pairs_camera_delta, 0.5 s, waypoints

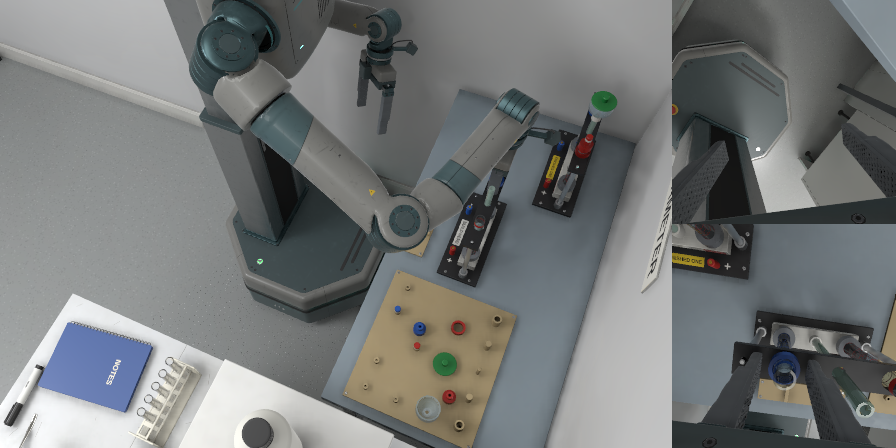R 371 -105 1524, 7 45 89, -41 83 -39, 50. L 96 -294 1787, -8 74 67, 36 65 -67, 128. Base. Camera 2309, -6 -45 -89

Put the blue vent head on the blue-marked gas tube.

R: position x=-21 y=-30 z=-58 rotation rx=+0.1 ry=+0.0 rz=+0.0 | L: position x=+0 y=+0 z=+0 | base forward=+0 left=+0 turn_left=+0.0
